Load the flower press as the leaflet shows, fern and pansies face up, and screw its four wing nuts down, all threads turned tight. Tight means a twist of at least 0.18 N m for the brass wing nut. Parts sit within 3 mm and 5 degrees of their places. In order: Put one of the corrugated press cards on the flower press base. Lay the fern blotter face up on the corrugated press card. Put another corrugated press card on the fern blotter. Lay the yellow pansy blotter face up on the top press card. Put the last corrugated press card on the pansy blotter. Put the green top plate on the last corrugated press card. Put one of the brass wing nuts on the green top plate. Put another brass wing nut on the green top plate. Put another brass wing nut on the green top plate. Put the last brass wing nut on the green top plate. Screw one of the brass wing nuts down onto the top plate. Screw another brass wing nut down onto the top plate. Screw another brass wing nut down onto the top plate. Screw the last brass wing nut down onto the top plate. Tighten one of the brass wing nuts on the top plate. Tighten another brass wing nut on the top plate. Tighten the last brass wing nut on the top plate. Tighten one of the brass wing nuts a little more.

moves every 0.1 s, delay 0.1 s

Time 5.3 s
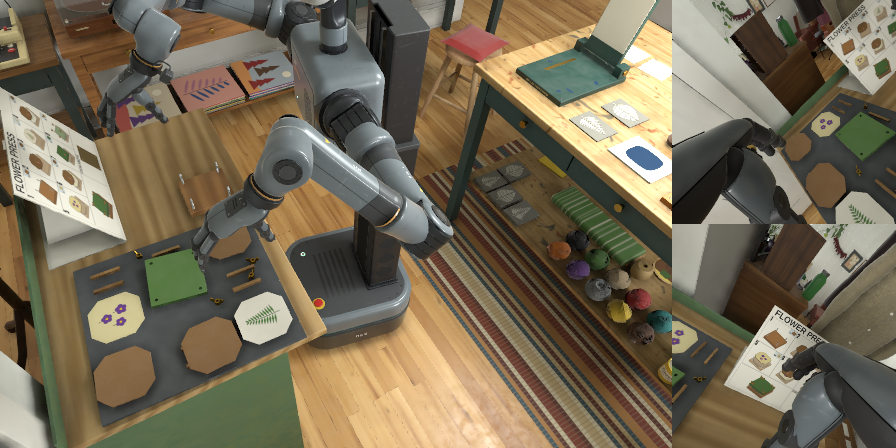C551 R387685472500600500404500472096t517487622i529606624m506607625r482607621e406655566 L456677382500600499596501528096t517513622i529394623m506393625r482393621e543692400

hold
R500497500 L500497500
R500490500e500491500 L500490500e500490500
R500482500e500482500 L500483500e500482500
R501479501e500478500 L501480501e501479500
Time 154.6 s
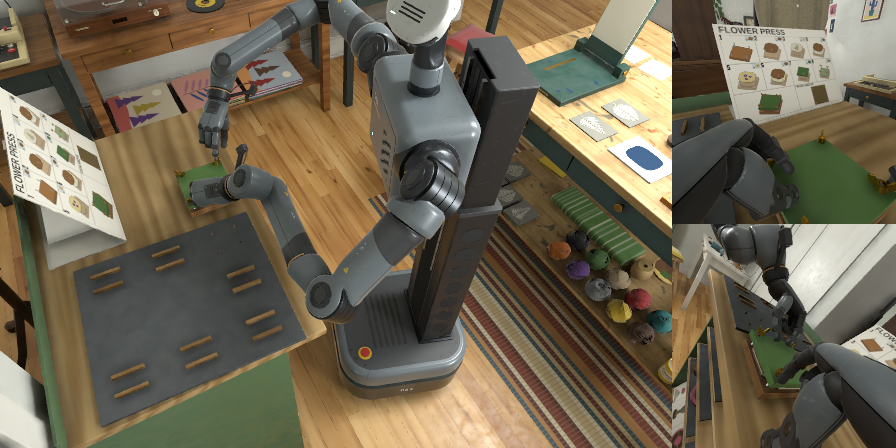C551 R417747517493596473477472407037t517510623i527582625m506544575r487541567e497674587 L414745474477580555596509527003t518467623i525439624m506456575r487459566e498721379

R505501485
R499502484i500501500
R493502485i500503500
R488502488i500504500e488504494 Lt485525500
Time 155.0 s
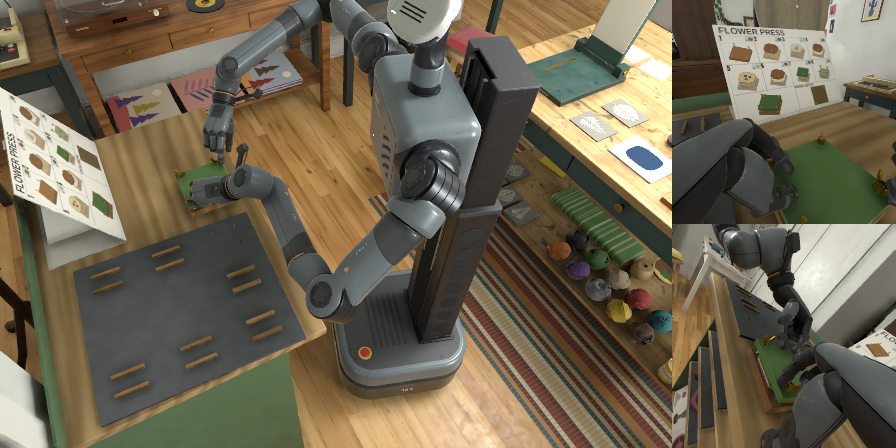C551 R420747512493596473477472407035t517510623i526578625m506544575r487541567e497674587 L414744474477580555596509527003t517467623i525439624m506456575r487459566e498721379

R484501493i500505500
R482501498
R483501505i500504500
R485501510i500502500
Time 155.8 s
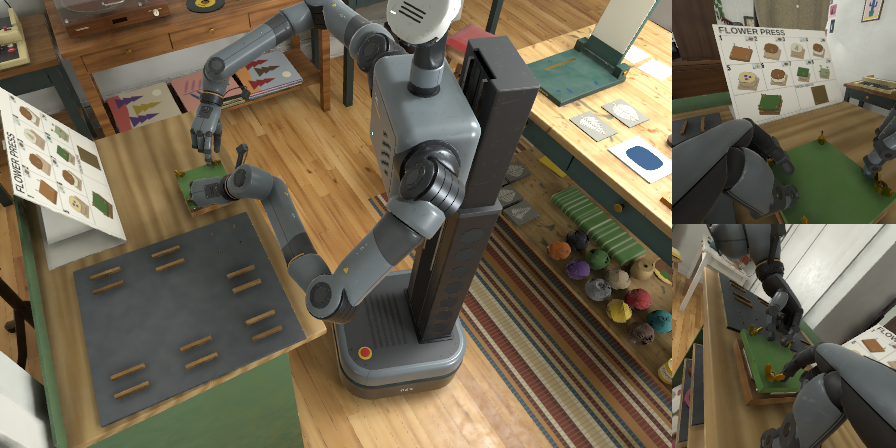C551 R412748513493596473477472407039t517510623i527586625m506544575r487541567e492677584 L414744474477580555596509527003t517467623i525439624m506456575r487459566e498721379

R512501507i499495500
R514502502i499494500
R514502496
R512502490i500497500
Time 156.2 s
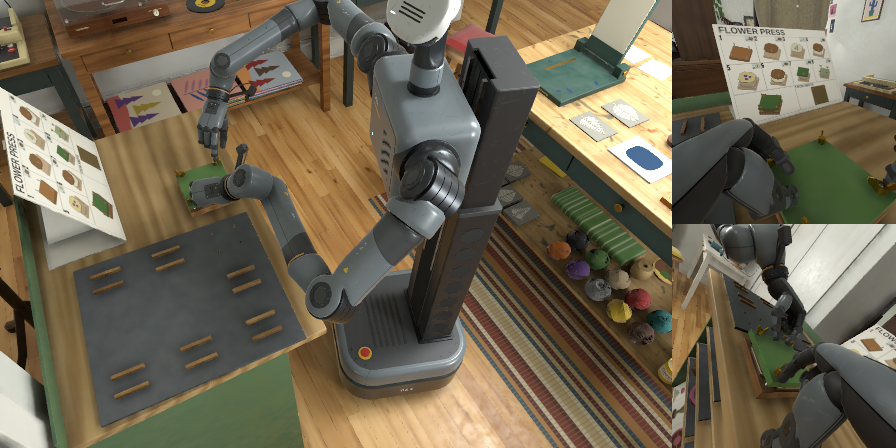C551 R416748517493596473477472407037t517510623i527583625m506544575r487541567e496675586 L414745474477580555596509527003t517468623i525439624m506456575r487459566e498721379

R507501486i500499501
R502502484
R495502484i500502500 Lt485524500
R490502486i500503500
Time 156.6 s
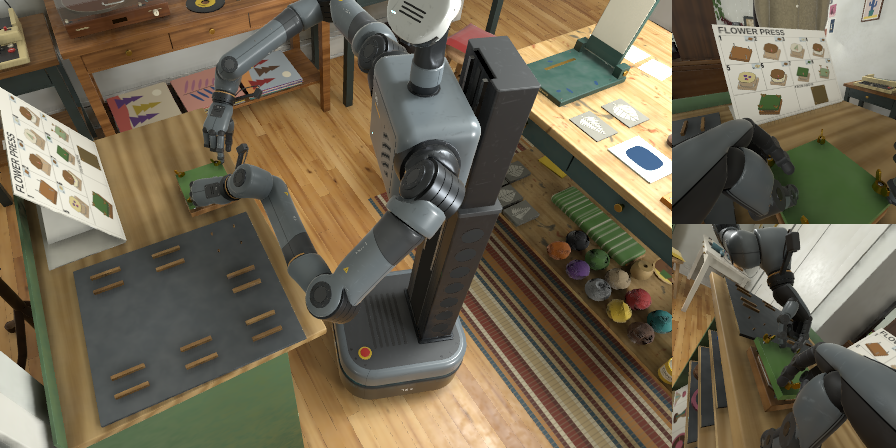C551 R420747513493596473477472407035t517510624i526579625m506544575r487541567e497674587 L414745474477580555596509527003t517467623i525439624m506456575r487459566e498721379

R485502490i500505500
R482501496i500505500e487503493 Lt486524501
R482501503i500505500e490501495
R484500508e495503497 Le501501499
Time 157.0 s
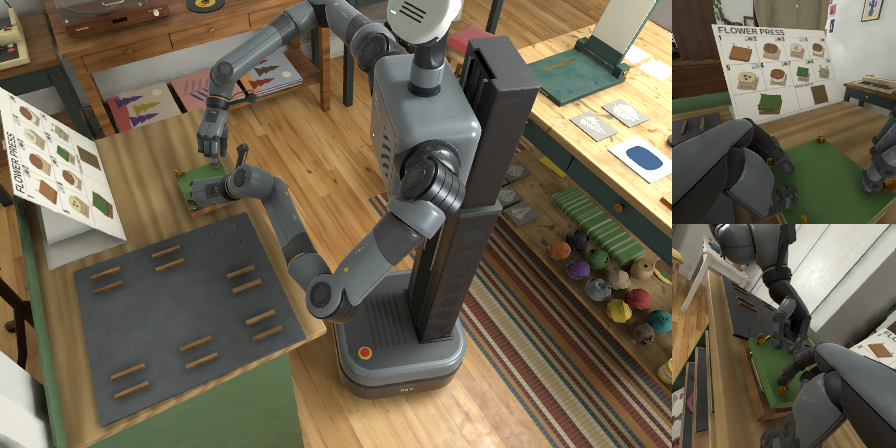C551 R416748509493596473477472407036t517510624i527581625m506544575r487541567e493676584 L414745474477580555596509527003t517467622i525439624m506456575r487459566e498721379

R489501513
R495502516
R501501516i500497500 Lt486523501
R506501513i500496499
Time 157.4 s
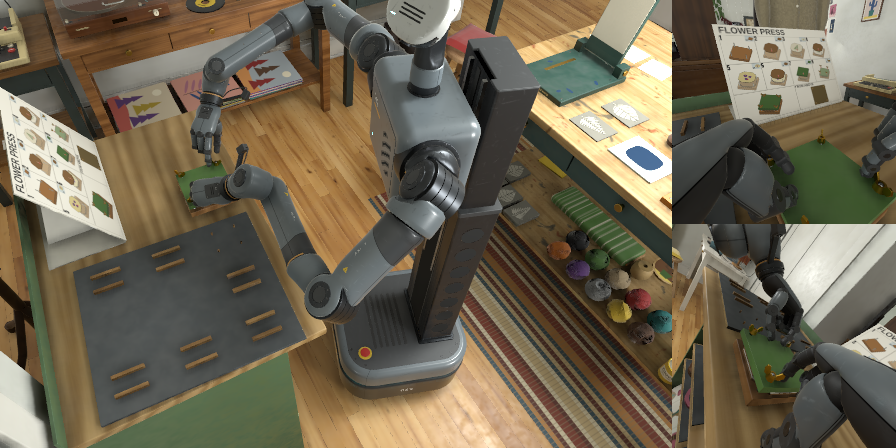C551 R412748513493596473477472407039t517510624i527587625m506544575r487541567e492677584 L414745474477580555596509527003t517467622i525439624m506456575r487459566e498720378

R511502509i499495499
R514502504i499495499
R514501497i499495500 Lt486523502
R512501491
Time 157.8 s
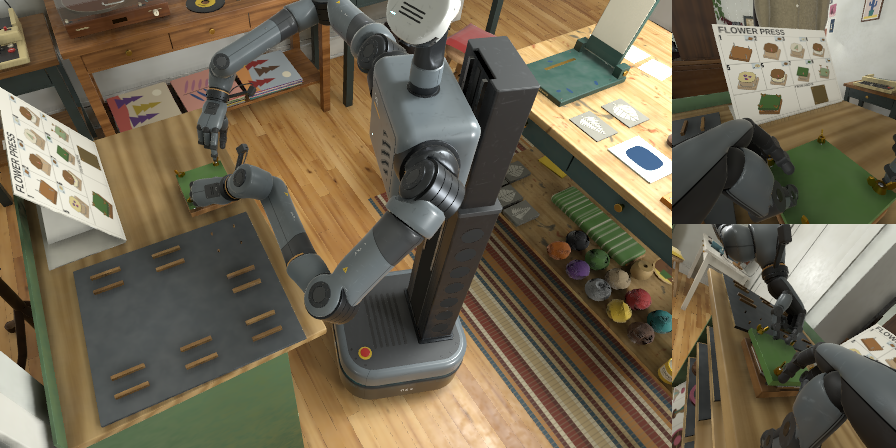C551 R416748518493596473477472407037t517510623i527583624m506544575r487541567e496675586 L414745474477580555596509527003t517467622i525439624m506456575r487459566e498720378

R508501487
R503502485i500501501
R496502484i500502501
R491502485i500504501
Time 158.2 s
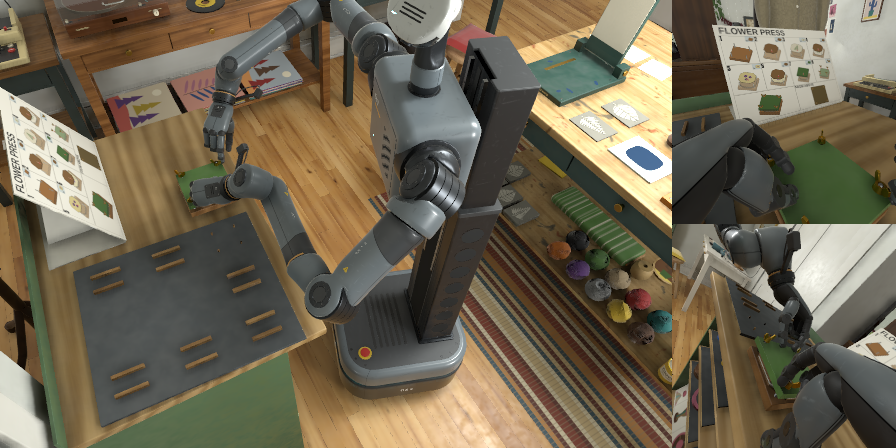C551 R420748513493596473477472407035t517510623i526578625m506544575r487541567e497674587 L414744474477580555596509527003t517467624i525439624m506456575r487459566e498720378

R486502490
R483501495i500505500 Lt487524500
R482501502i500505499
R483501507
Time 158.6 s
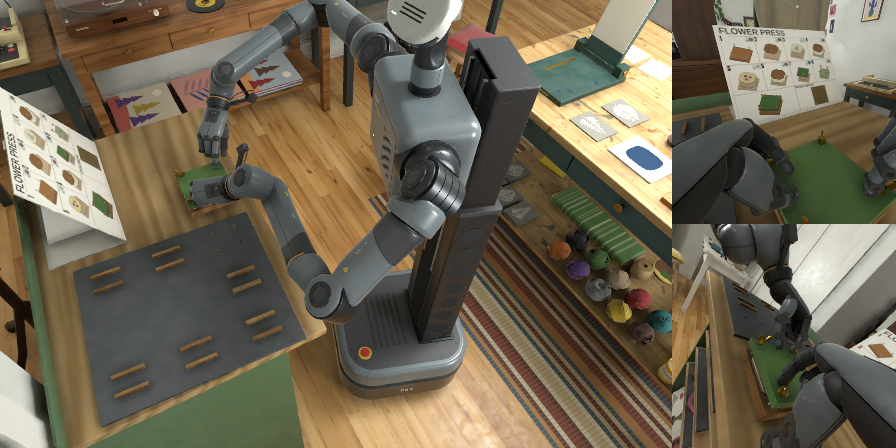C551 R416748509493596473477472407036t517510624i527581626m506544575r487541567e493677585 L414744474477580555596509527003t517467624i525439624m506456575r487459566e498720378

R488502513 Lt487524500
R493501515
R499501516i500497500e505494504 Lt486523500
R505501514
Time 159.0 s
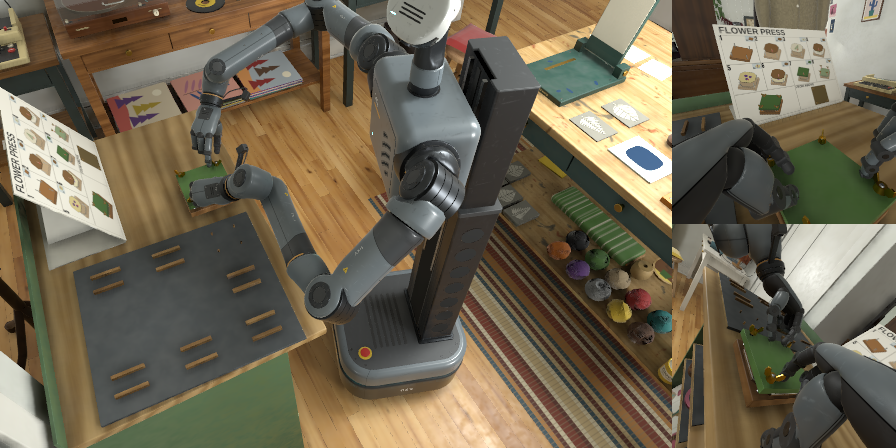C551 R412748513493596473477472407039t517510624i527587625m506544575r487541567e492678584 L414745474477580555596509527003t517467623i525439624m506456575r487459566e498720378

R510502511i499495500
R513502506i499494501 Lt486522500
R515502500
R514501493i499495500
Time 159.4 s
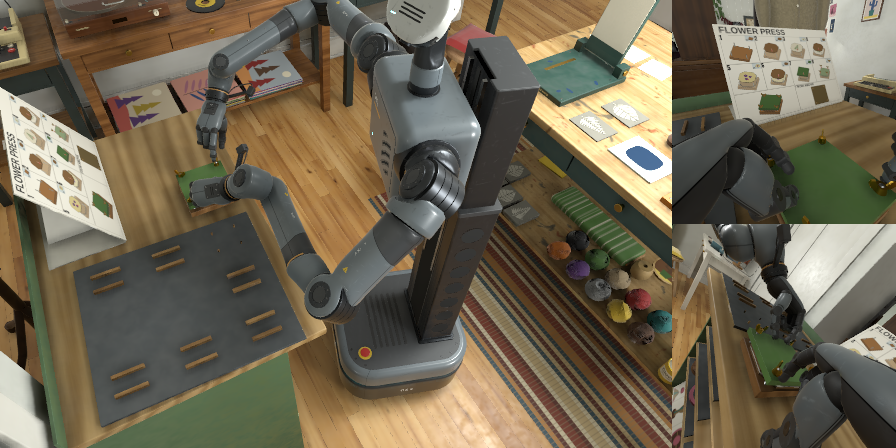C551 R415748517493596473477472407038t517510623i527586624m506544575r487541567e496675586 L414745474477580555596509527004t517468623i525439624m506456575r487459566e498720378

R510501488
R505501485
R498502484i500502500 Lt486521502
R493502485i500504500
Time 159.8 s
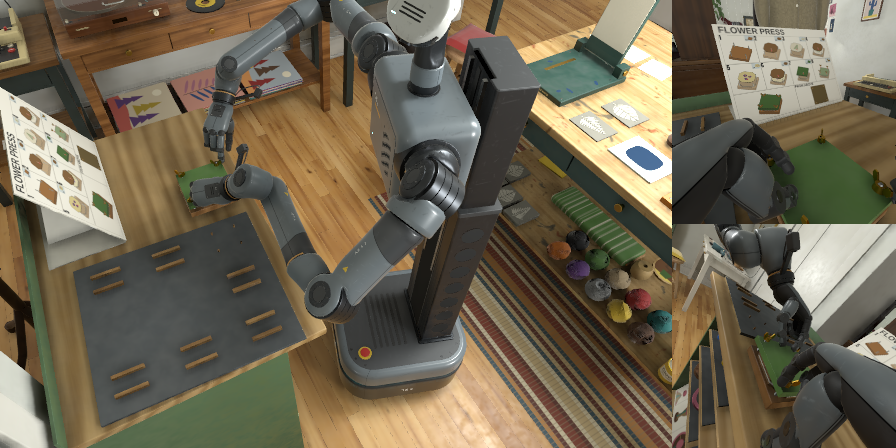C551 R420748514493596473477472407034t517510624i526578625m506544575r487541567e497674587 L414745474477580555596509527003t517467622i525439624m506456575r487459566e498720378

R487501488i500505501
R483501493i500506501
R482501500i500506500 Lt487522501
R483502506i500504500
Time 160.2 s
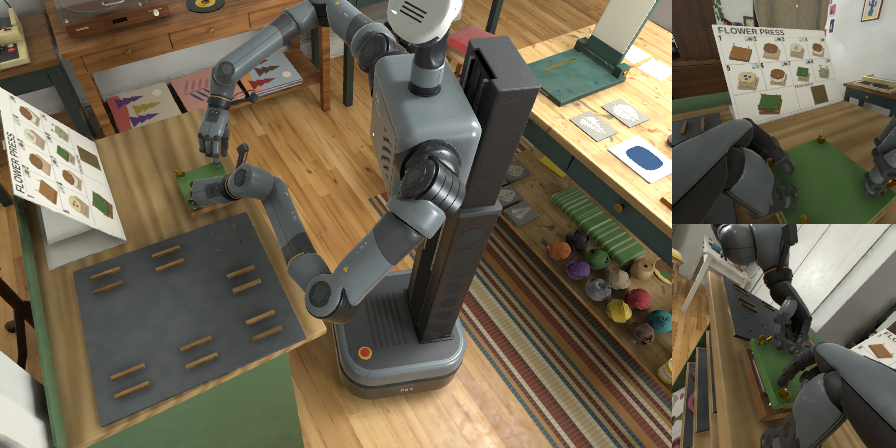C551 R417748509493596473477472407036t517510624i527581625m506544575r487541567e493677585 L414745474477580555596509527002t517466623i525439624m506456575r487459566e498720378

R486501511
R491501514
R497501516e503495502
R503502516i500496500 Lt487522502
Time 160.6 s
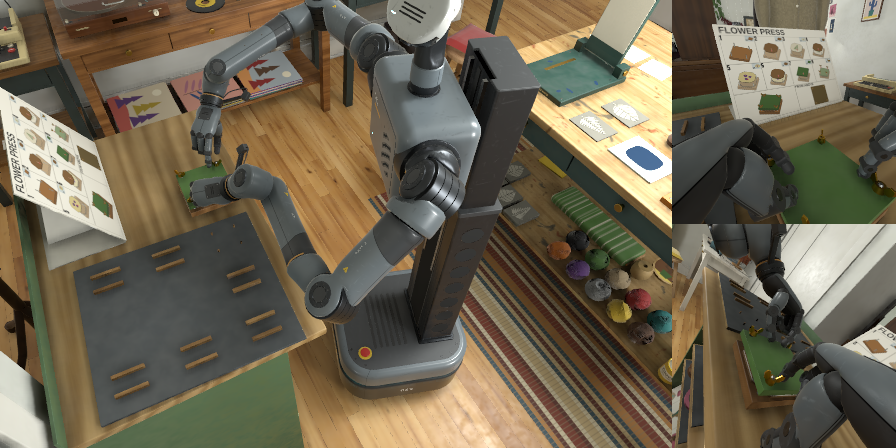C551 R412748512493596473477472407039t517510624i527587625m506544575r487541567e492679584 L414745474477580555596509527003t517467623i525439624m506456575r487459566e498720378

R508501512i499495499
R513502507i499494499
R515502501i499493499
R514502496
